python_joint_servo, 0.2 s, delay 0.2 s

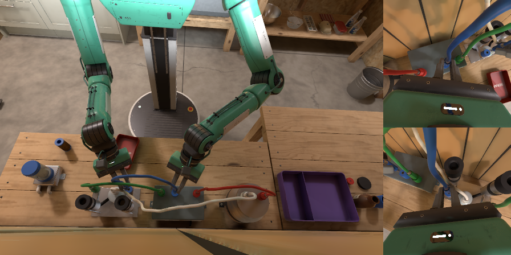R joints 17 -2 -17 95 11 -69 -10, 669 -57 154, 60 32 -73, 47 -88 0, 16. L joints 39 32 -54 96 34 -58 23, 678 124 170, 57 -30 -76, -47 -88 0, 16. Torso joints 807. Base. Camera 805 127 880, -45 6 -89, -1 100 7
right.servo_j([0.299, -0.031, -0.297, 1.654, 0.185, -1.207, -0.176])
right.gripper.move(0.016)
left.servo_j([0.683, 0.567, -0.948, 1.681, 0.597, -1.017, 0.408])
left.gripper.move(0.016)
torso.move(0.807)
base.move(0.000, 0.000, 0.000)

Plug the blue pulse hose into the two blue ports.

right.servo_j([0.289, -0.029, -0.299, 1.634, 0.187, -1.178, -0.180])
right.gripper.move(0.000)
left.servo_j([0.676, 0.560, -0.951, 1.667, 0.589, -1.004, 0.406])
left.gripper.move(0.000)
